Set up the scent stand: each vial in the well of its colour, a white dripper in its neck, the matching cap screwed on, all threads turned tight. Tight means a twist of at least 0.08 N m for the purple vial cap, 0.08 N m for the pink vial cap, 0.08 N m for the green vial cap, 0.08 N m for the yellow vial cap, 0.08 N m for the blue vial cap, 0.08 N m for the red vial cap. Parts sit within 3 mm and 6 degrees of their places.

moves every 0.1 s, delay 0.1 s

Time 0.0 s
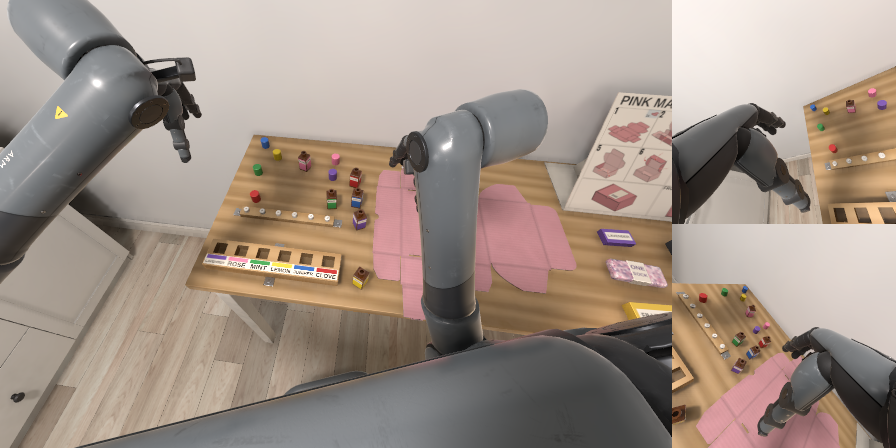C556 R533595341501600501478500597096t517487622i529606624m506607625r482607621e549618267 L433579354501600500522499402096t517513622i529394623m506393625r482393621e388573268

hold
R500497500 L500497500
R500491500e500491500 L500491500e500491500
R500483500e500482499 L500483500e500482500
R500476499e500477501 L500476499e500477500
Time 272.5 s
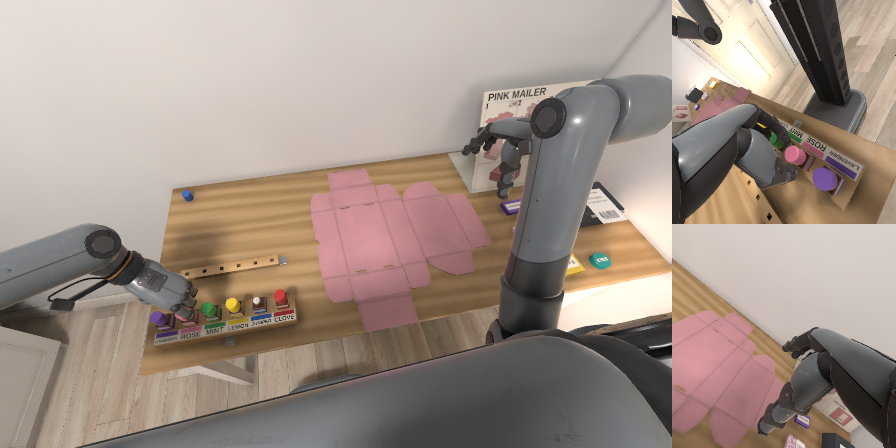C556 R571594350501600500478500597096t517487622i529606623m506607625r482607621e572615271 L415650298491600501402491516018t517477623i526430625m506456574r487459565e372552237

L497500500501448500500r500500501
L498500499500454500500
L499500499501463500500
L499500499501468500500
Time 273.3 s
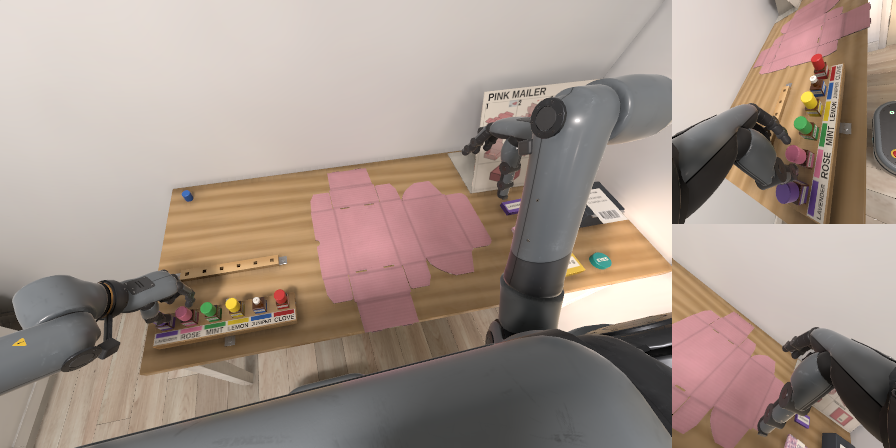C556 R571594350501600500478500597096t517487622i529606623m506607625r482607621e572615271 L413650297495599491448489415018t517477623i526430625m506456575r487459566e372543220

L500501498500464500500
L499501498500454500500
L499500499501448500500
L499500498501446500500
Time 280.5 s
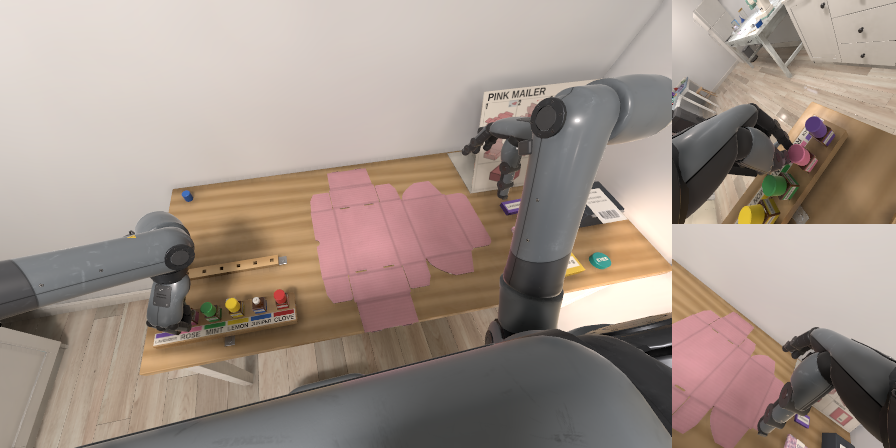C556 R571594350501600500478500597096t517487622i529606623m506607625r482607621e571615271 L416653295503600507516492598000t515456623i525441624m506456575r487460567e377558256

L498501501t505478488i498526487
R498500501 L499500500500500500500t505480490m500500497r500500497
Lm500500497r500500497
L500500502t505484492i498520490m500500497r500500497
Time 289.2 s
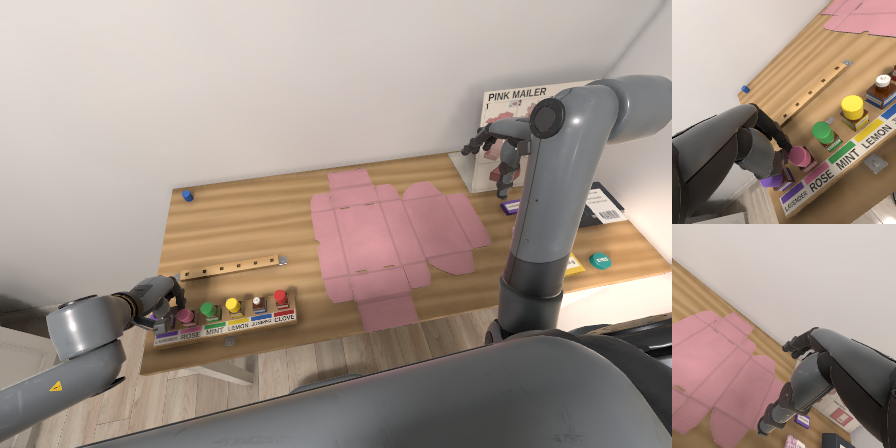C556 R571594349501600500478500597096t517487622i529606623m506607625r482607621e571615271 L411653298501599488509488401000t515453619i524449623m506455563r486457556e374556212

Lt504487493
L502500497t504491495i499515492m500500501r500500501
L504500495t502506501i500500499m500501505r500501504
L504501494499492500500t499522504i501484503m500501507r500500507
L504501494500481499500t499526504i502480503m500502509r500502508
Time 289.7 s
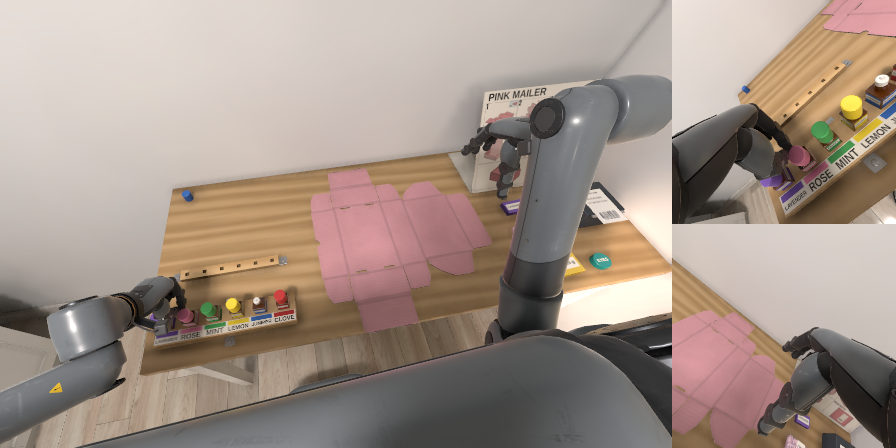C556 R571594349501600500478500597096t517487622i529606623m506607625r482607621e572615270 L412653297501599488510488401000t515455619i524446623m506456566r487458559e374556212

L504501495501468499500t500524504i502480503m500500507r500502507
L504500497501459500500t504514502i501493500m500500505
L502499498501458501500t503500501i499508500e513542497
L502499498501464501500i499509499
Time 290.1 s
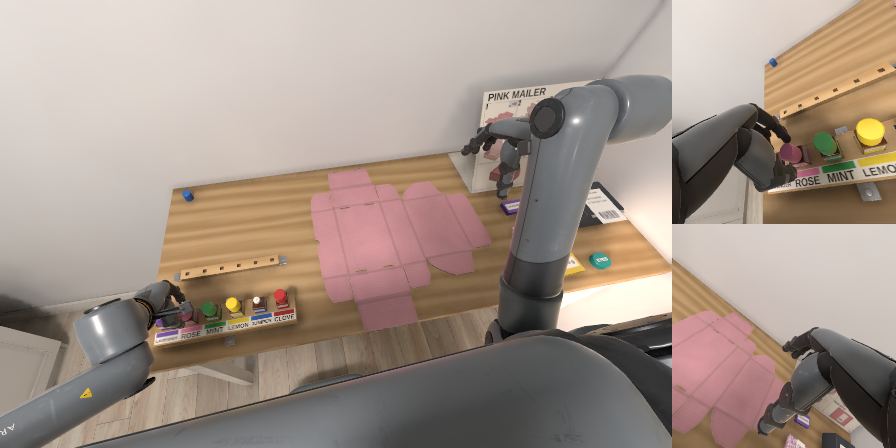C556 R571594350501600500478500597096t517487622i529606623m506607625r482607621e571615271 L413654296507599491555488417021t515480623i526428626m506456574r487460567e376567209

L501500498500476501500t501498500i499507499
L500500499500489501500i500506499
Lt501495499i499508498m500500499r500500499
Lt501489498i499513496m500500497r500500497
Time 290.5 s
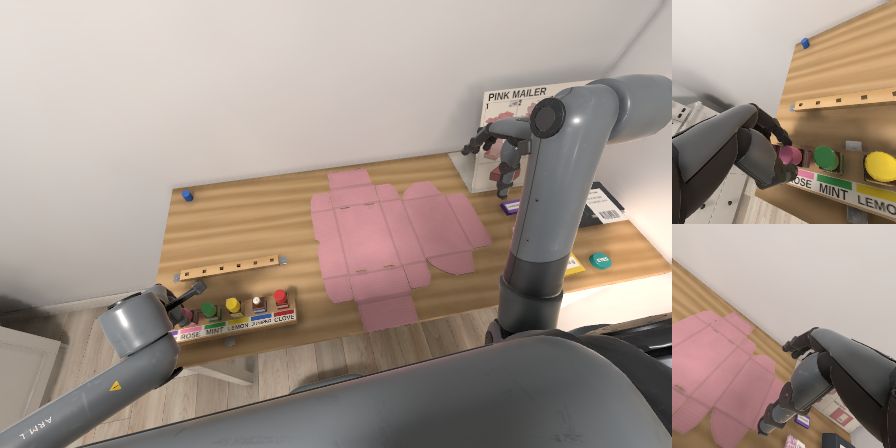C556 R571594350501600500478500597096t517487622i529606623m506607625r482607621e571615271 L413654295509599493576489436014t516477623i525436625m506456575r487460567e381578209

Lt501491499i499510497
Lt501490498i499512496m500500497r500500497
Lt501493499i499510497m500500497r500500497
L500499500500505500500t502489498i499513496m500500497r500500497
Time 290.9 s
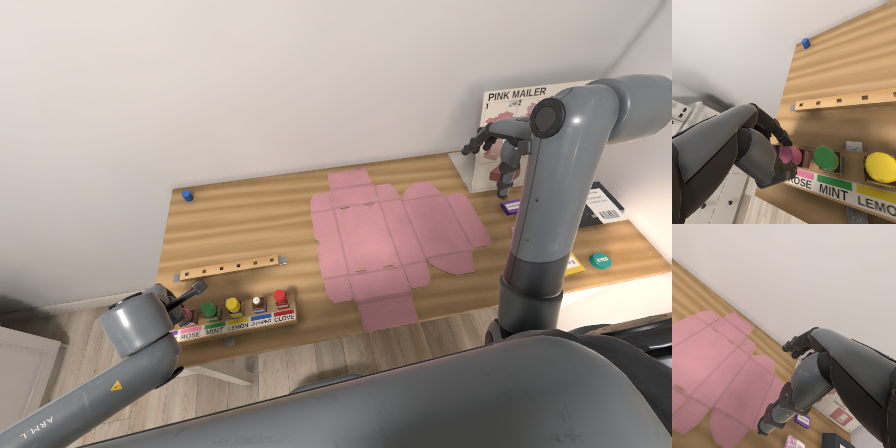C556 R571594350501600500478500597096t517487622i529606623m506607625r482607621e571615271 L413654295508599493576489436011t516475623i525438625m506456572r487460564e381578209

L500500500500513500500m500500497r500500497
L500500500500517500500t502487497i499514495m500500497r500500497
L500500500500518500500m500500497
L500500500500519499500t500485496i498517494m500500497r500499497
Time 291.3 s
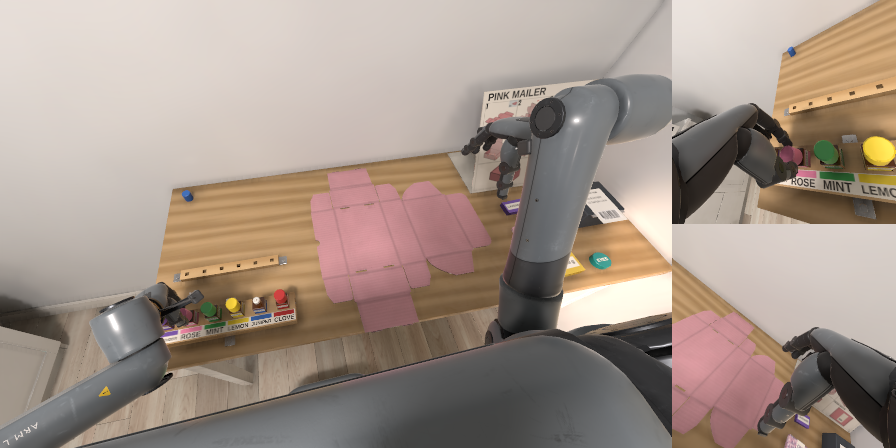C556 R571594350501600500478500597096t517487622i529606623m506607625r482607621e571615271 L413654296507599492564490423011t518475623i525438625m506456568r487460560e379574209

L500500500500519499500t500482495i499520492m500500497
L500500500500516500500t499479494i498522491
L501500499500495500500t500478493i498524490m500499498r500499499
L501500499
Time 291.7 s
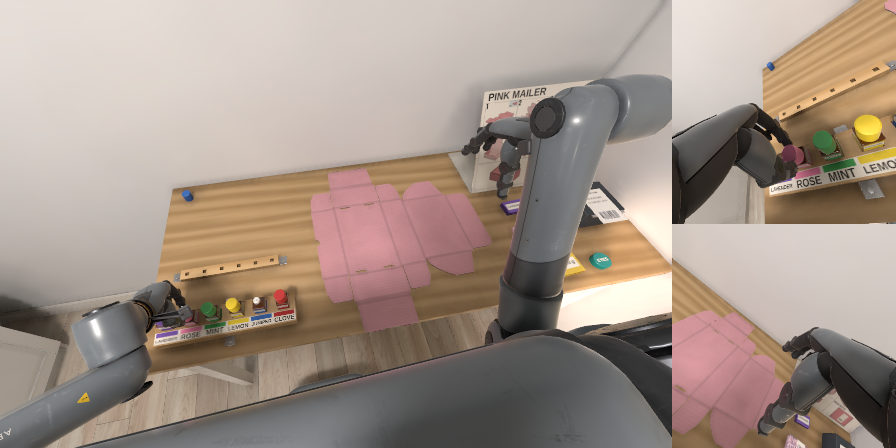C556 R571594350501600500478500597096t517487622i529606623m506607625r482607621e571615271 L413654296505599491545490411010t517474623i525438625m506456565r487459557e377566208

Lr500499499
hold
hold
L500500500500505500500t504476493i498526489r500499500
L500500500500511500500t505474491i498528486
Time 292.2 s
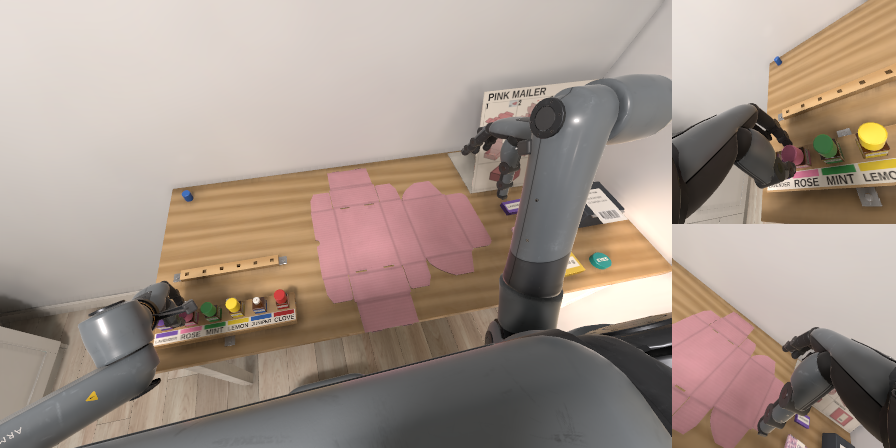C556 R571594350501600500478500597096t517487622i529606623m506607625r482607621e571615271 L413654296506599492553490416010t515473623i525439625m506455564r486458556e378569208

L500500500499512500500i498528487
L500500500499511499500
L500500500500507499500t503473491
hold
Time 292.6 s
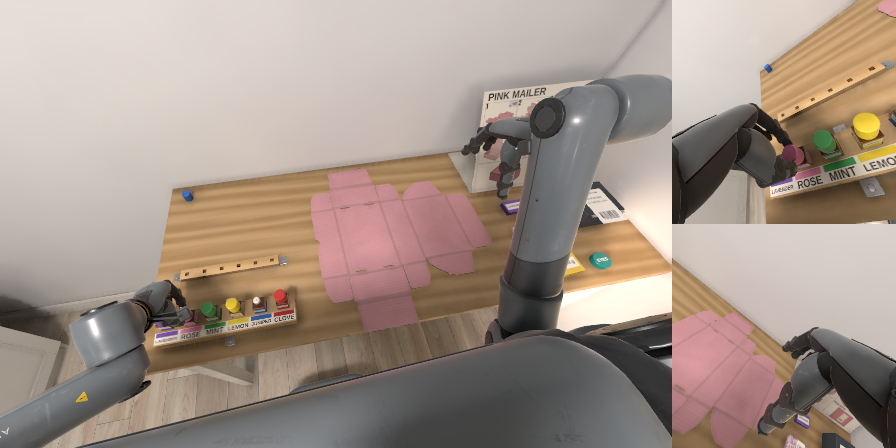C556 R571594350501600500478500597096t517487622i529606623m506607625r482607621e571615271 L413654296505599491540490409010t517474623i525439625m506455564r486457557e376565209

hold
Lt500479494i498521491
Lt500493499i499508498
Lt500501500i500499500
L501499499t500501500i500499500
L501493500t500502500i500498500
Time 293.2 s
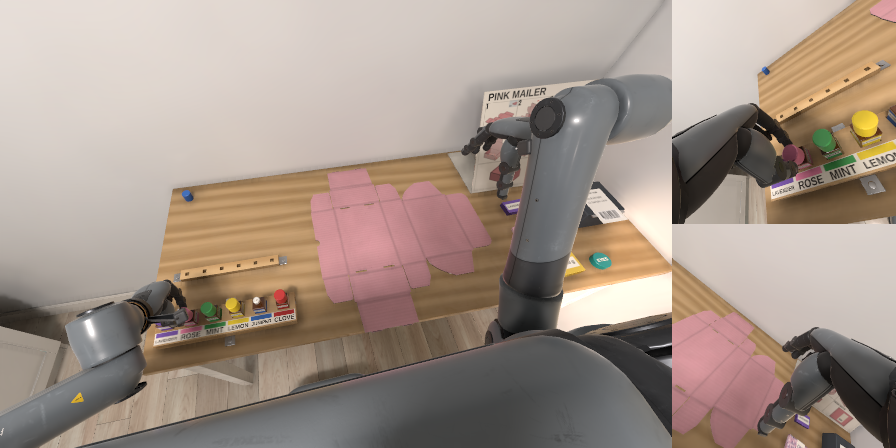C556 R571594350501600500478500597096t517487622i529606623m506607625r482607621e571615271 L413654296505599491538490408012t518475624i525438625m506455564r486457557e376564208

L500485500t500502500i500499500
L499479501t500505500i500494500m500500502r500501502
L499478500500499500500t500505500i501492500m500501505r500501505
L499485500t500503500m500502507r500501505
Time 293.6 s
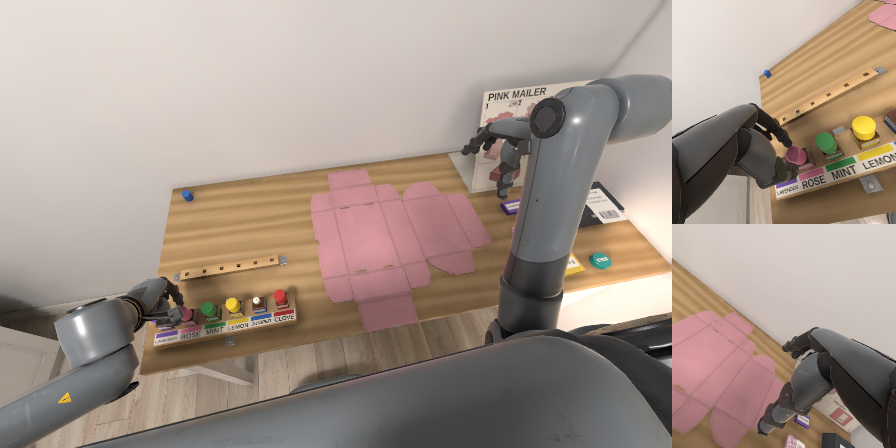C556 R571594350501600500478500597096t517487622i529606623m506607625r482607621e571615271 L413648296505599491538490408016t518477624i525435625m506455564r486457557e375559209

L500495500m500501507r500501505e498491504
Lt499499500m500500506r500501505e499497503
Lm500499504r500501504
Lr500501503 B501500499
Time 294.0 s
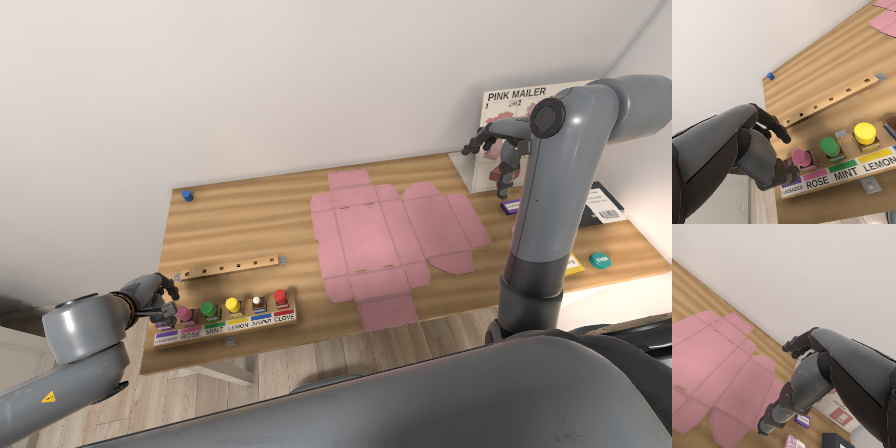C556 R571594350501600500478500597096t517487622i529606623m506607625r482607621e571615271 L412644296505599491539490408022t517480624i526428625m506457572r487459563e374554210

B508500489
Lm500500501 B520500471
Lr500500501 B531499451
R501503506 L500502506 B537498439
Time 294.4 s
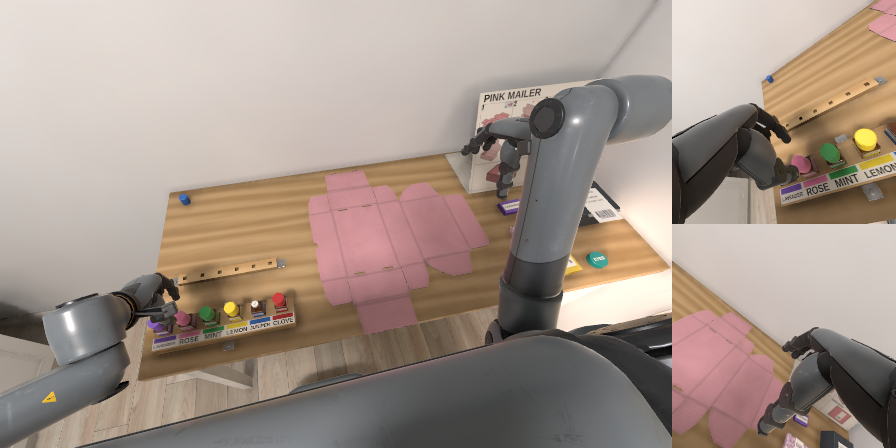C556 R571594350501600501478499597096t517487622i529606623m506607625r482607621e571615273 L412644297505600492539490408021t517480624i526428625m506456574r487460566e374555212

L501501506 B537498440
B530498453
B518499473
L501498493
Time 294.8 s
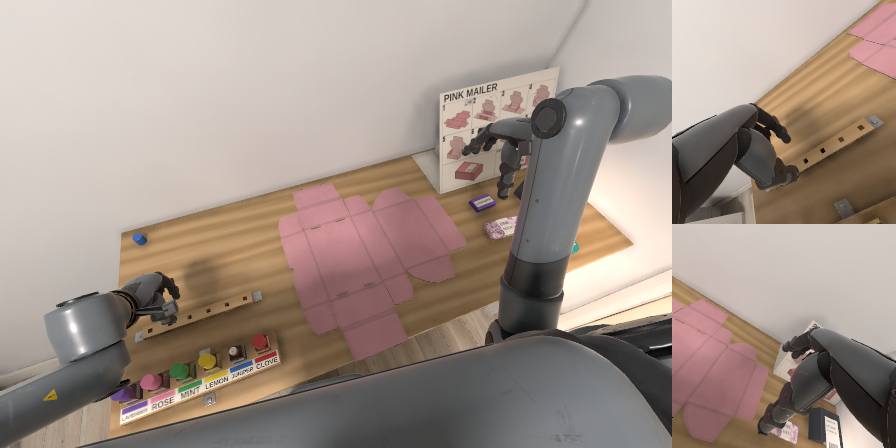C557 R571595349501600500478500597096t517487622i529606623m506607625r482607621e572615268 L413645296505599490539489408021t517479624i526428625m506456575r487460567e374555208

R498497494 L499498493
R498498497
hold
hold
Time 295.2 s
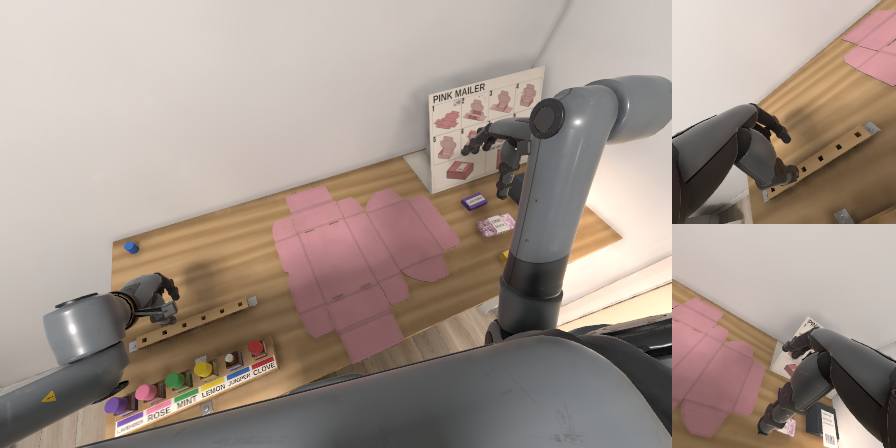C556 R571594350501600501478499597096t517487622i529606623m506607625r482607621e571615272 L412644297505599491539490408021t517479624i526428625m506456575r487460567e374554211

hold
hold
hold
L500500499
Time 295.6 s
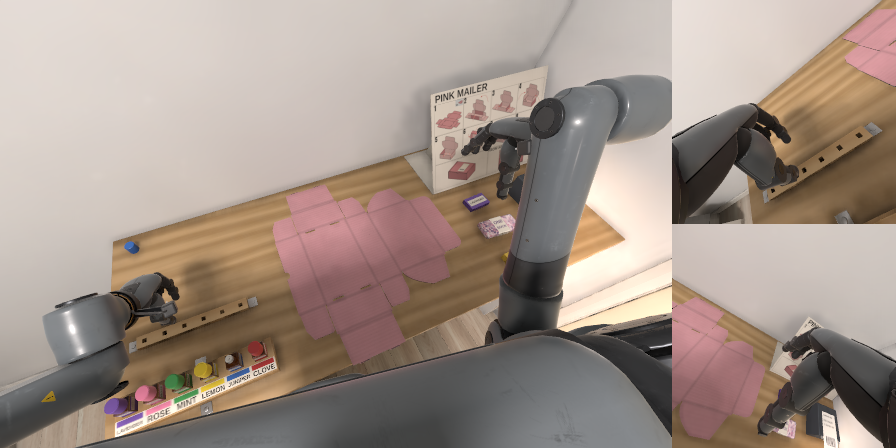C556 R571595350501600500478500597096t517487622i529606623m506607625r482607621e571615270 L412645296505599491539489408021t517479624i526428625m506456575r487460567e374554210

hold
L494499505500499500500
L484496513500496500500
L471495522500491500500
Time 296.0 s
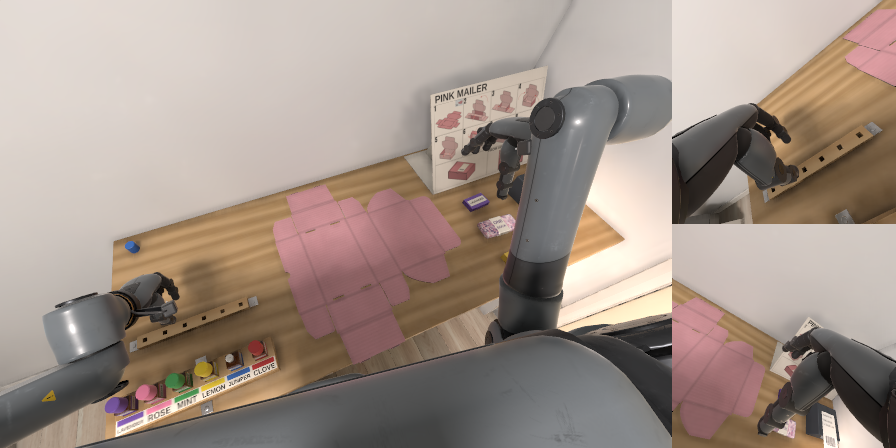C556 R571594350501600500478500597096t517487622i529606623m506607625r482607621e571615271 L411644297505599491539490409021t517479624i526428625m506456575r487460567e374554210

L459497530500487500500
L453499535500483500500
L452501537500480500500
L453504537500478500500
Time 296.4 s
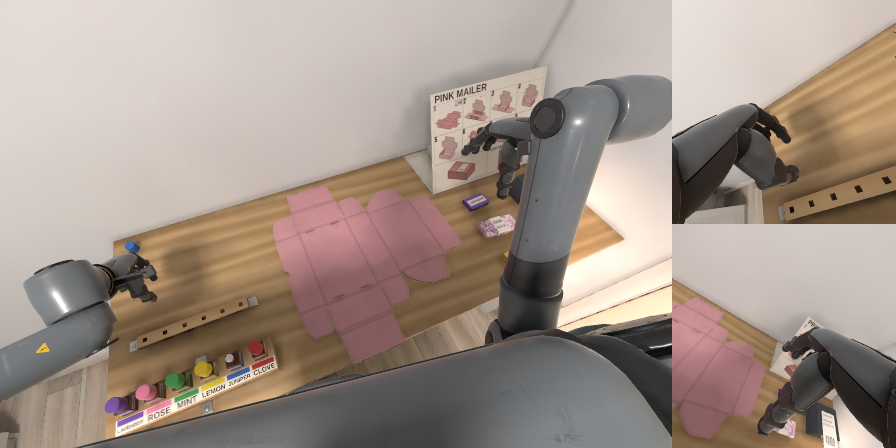C556 R571594350501600500478500597096t517487622i529606623m506607625r482607621e571615271 L396643309507599492555489417021t517479624i526428625m506456575r487460567e373557215

L453506537500477501500
L452510536500477501500e506529532
L453513535500478501500
L454518535500479501500
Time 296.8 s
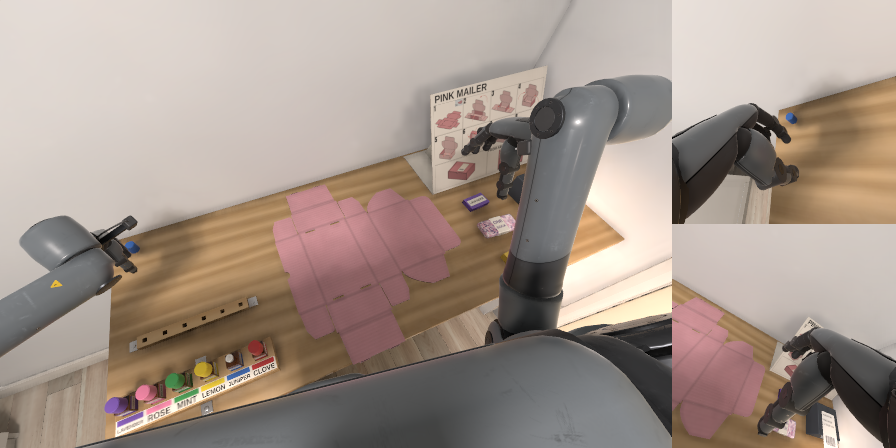C556 R571594350501600500478500597096t517487622i529606623m506607625r482607621e571615271 L375646325510599494579488440021t517479624i526428625m506456575r487460567e375570226

L457524533500481501500
L464526527500486501500
L474525519500490501500
L485519511500494502500
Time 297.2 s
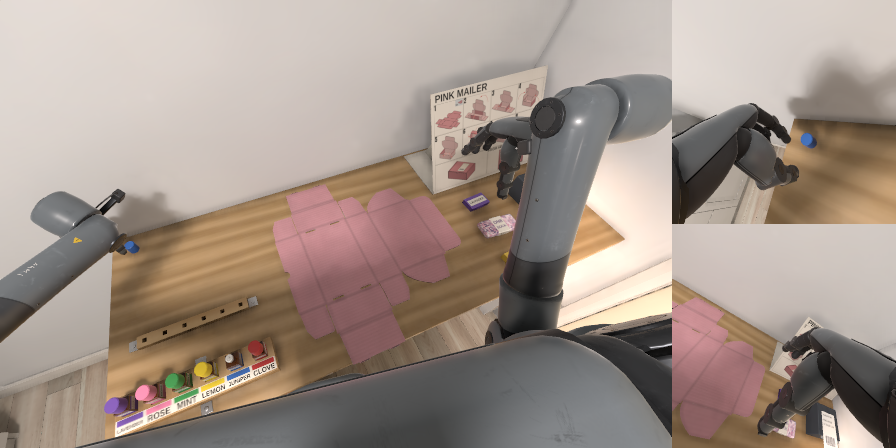C556 R571594350501600500478500597096t517487622i529606623m506607625r482607621e571615271 L357655339512599496592488463021t517479624i526428625m506456575r487460567e381581243

hold
L499502500
hold
hold
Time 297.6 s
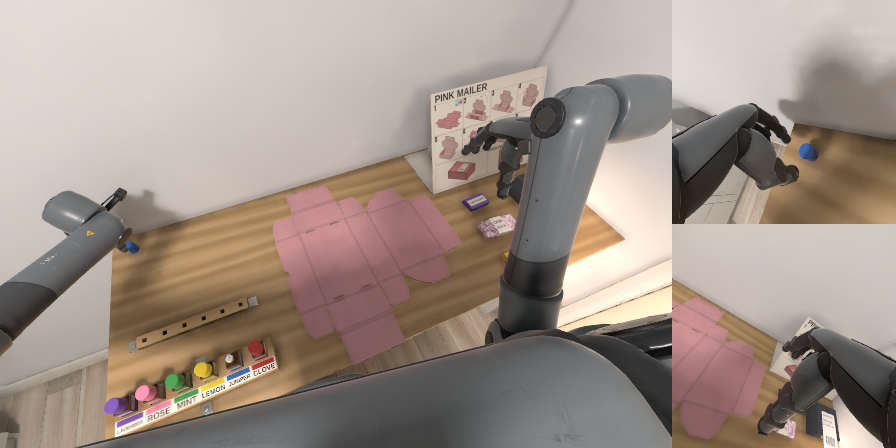C556 R571594350501600500478500597096t517487622i529606623m506607625r482607621e571615271 L353660342510599496594489468021t517479624i526428625m506456575r487460567e384584248

hold
L502508506
L505515511t500497500i499505499
L505519512t500495500i499507499
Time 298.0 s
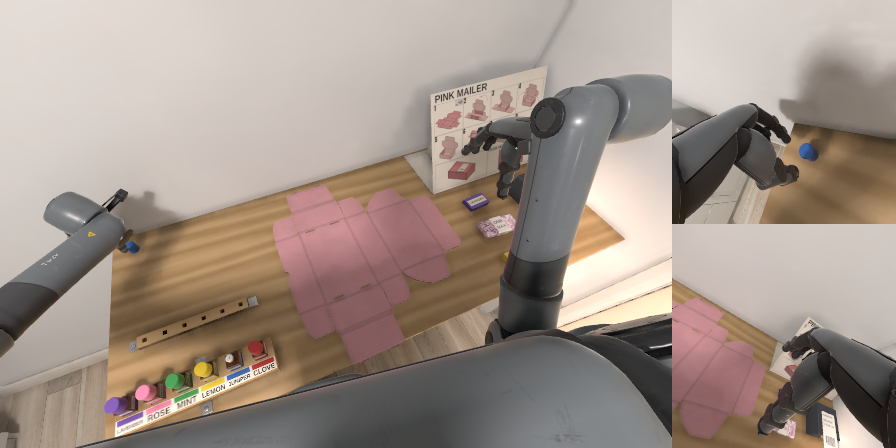C556 R571594350501600500478500597096t517487622i529606623m506607625r482607621e571615271 L353661343510599496594489468021t517479624i526428625m506456575r487460567e385584250

L503518509
L502512504t500496500i499505500
Lt500496500i499504500
L500499499501500500500t500496500
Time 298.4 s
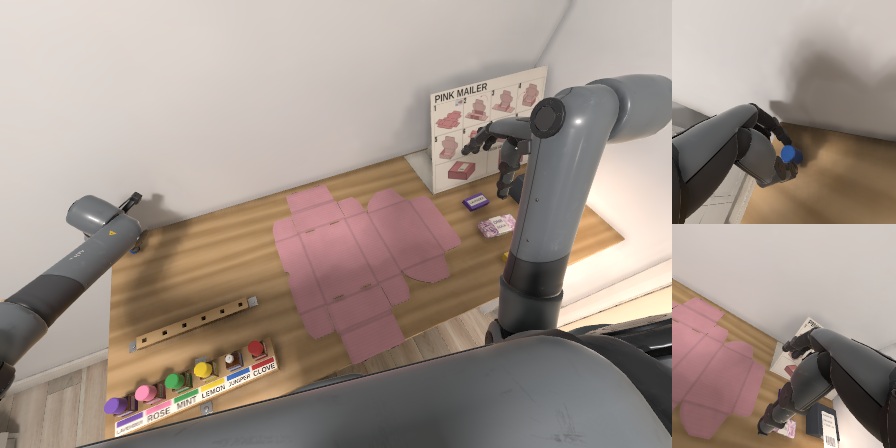C556 R571594350501600500478500597096t517487622i529606623m506607625r482607621e571615271 L355668346510599496594489468013t517475624i525435625m506456575r487460567e390588255

Lt501495499i500505499m500500499r500500499
Lt501488497i499511496m500500497r500500497
Lt502483495i498517494
Lm500500497r500500497
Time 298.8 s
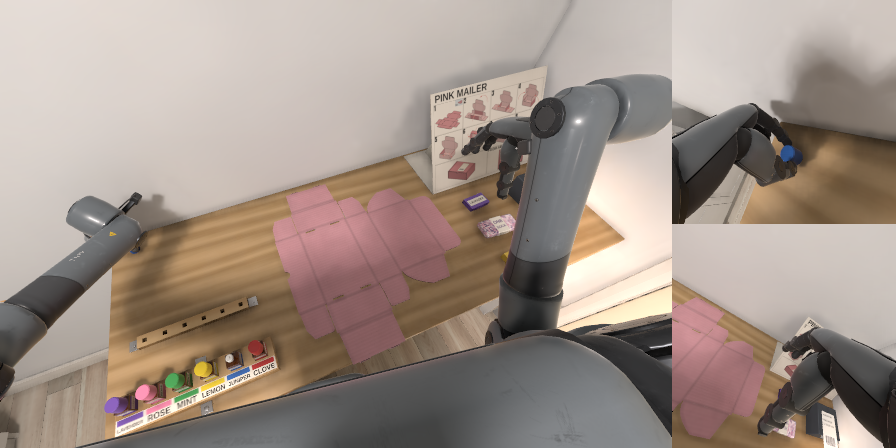C556 R571594350501600500478500597096t517487622i529606623m506607625r482607621e571615271 L355668346510599497594489468011t516473623i525436625m506456574r487460566e390588255

Lt503482495i498518494m500500497r500500497
L500497500t504483495m500500497r500500497
L500485500m500500497r500500497
L500470500t505483495m500500497r500500497e487486493
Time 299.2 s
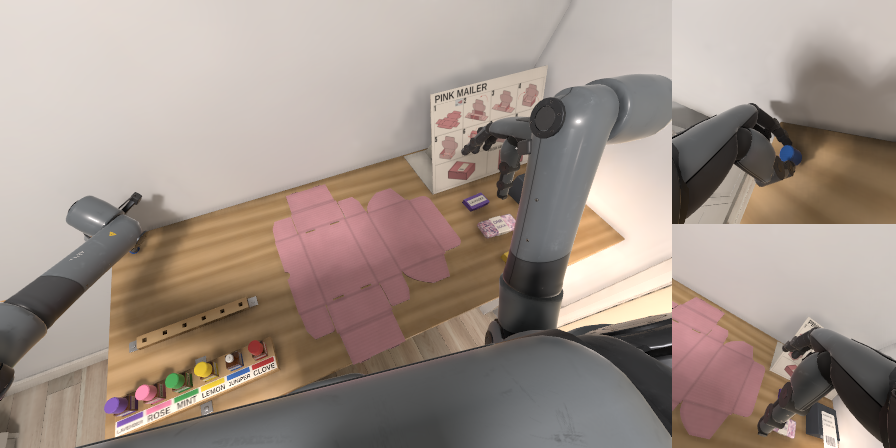C556 R571594350501600500478500597096t517487622i529606623m506607625r482607621e571615271 L355668346510599497594489468009t514472623i525437625m506456570r487460562e389588255

L500458500
L500453500m500500497r500499497
L500457500
L500464500m500500497
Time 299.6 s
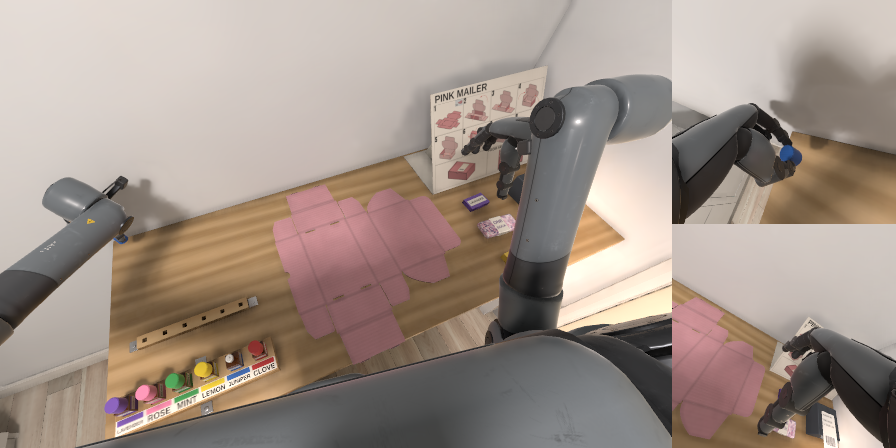C556 R571594350501600500478500597096t517487622i529606623m506607625r482607621e571615271 L355652347510599497594490468009t515471623i525437625m506456567r487459559e384581251

L500479500t505483495m500499498r500499499
L500493500
hold
hold
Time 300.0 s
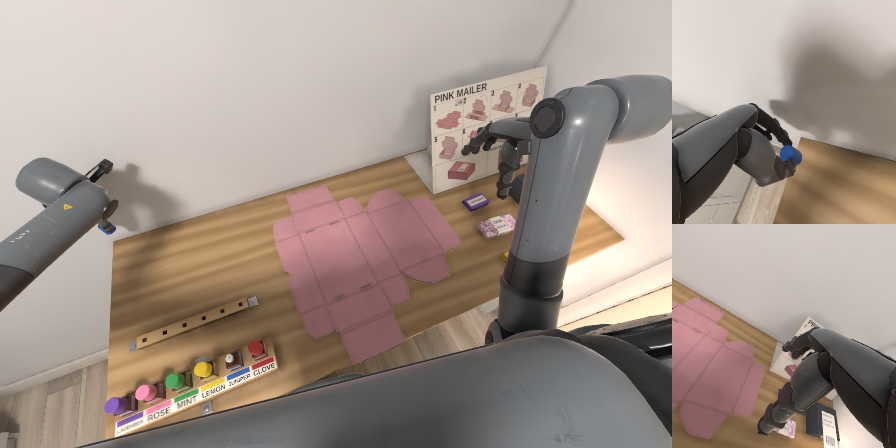C556 R571594350501600500478500597096t517487622i529606623m506607625r482607621e571615271 L355642346510599497594490468009t515472623i525437625m506455564r487458557e381578249

B497500505
B487500519
B475499537
R498497495 L498498494 B465499548
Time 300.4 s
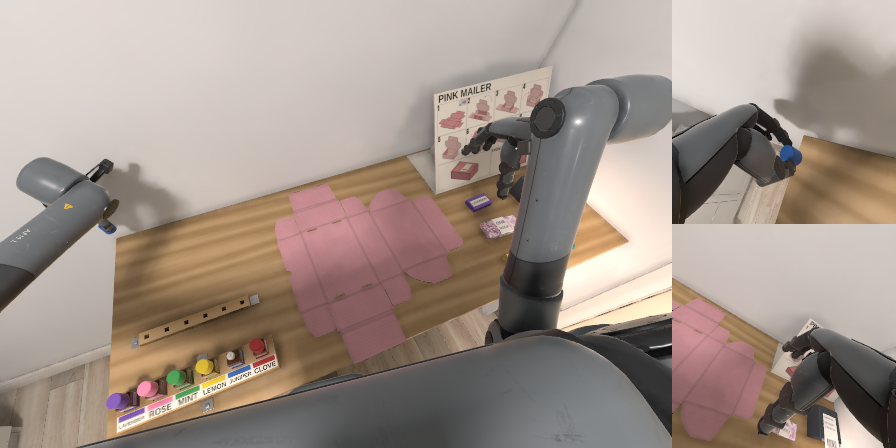C556 R571595349500600500478500597096t517487622i529606623m506607625r482607621e571615269 L355642346510599496594489468009t515472623i525437625m506455564r487458557e381578248

B462499548
R500498496 B466499542
B476500531
L502502506 B489500512
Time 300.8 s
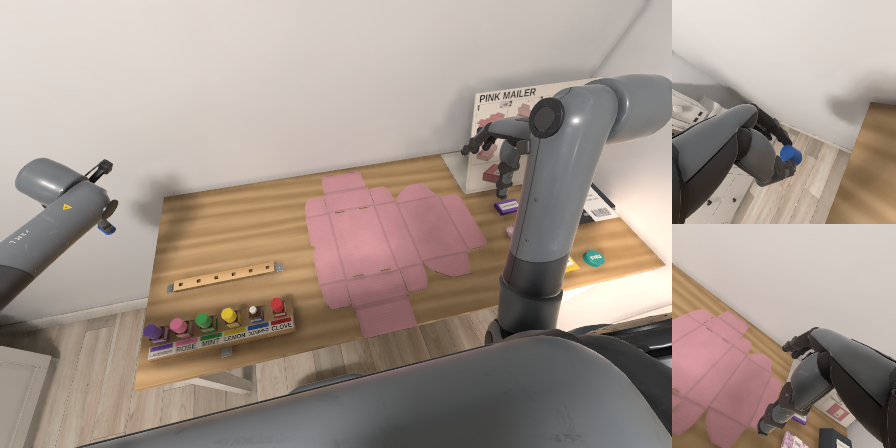C556 R571594350501600501478499597096t517487622i529606623m506607625r482607621e572615273 L355642347510599497594489468009t515472623i525437625m506455564r487458557e382578251

R502504506 L502503508
hold
Lt506483496i499519493r500499499
hold
